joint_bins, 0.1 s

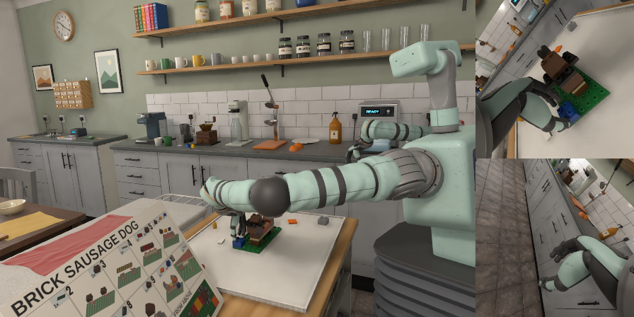R joints 48 77 -30 124 87 -111 113, 488 -323 996, 3 0 -100, 90 -43 2, 40, tips 13 13 104, 20 66 105, 5 66 105. L joints 61 78 -62 83 143 -68 -46, 519 343 900, -2 0 -100, -34 94 1, 32, tips 13 -13 105, 20 -57 106, 6 -58 105. Torso joints 234. Base. Camera -250 1011 1385, 73 -65 -22, -67 -74 -6

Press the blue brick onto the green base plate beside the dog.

128 128 128 128 128 128 128 129 128 128 128 128 128 128 128 128 128 135 130 130 126 135 113 132 137 128 127 128 128 127 128 128 128 128 128 128 128 128
